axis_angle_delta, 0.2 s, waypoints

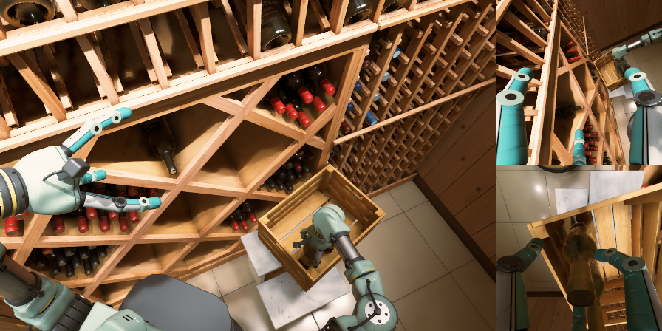R 533 -318 471, 0 0 -100, 97 26 0, 75, tips 0 -68 149, 29 17 146, -30 17 146. L 293 47 1169, 76 -32 -57, -47 -87 -14, 142, tips 0 82 147, 71 -41 147, -71 -41 147. Camera 109 -243 1613, 48 20 -85, 36 -93 -1

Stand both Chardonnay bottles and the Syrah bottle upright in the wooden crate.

right position: 0.0 0.0 0.0; rotation: 0.23 0.70 0.67 0.5; gripper: 7.8; thumb: 0.0 -0.6 -0.1; index: 0.0 0.0 0.0; middle: -0.1 -0.1 -0.1
left position: 0.0 0.1 0.0; rotation: -0.21 0.97 0.16 0.8
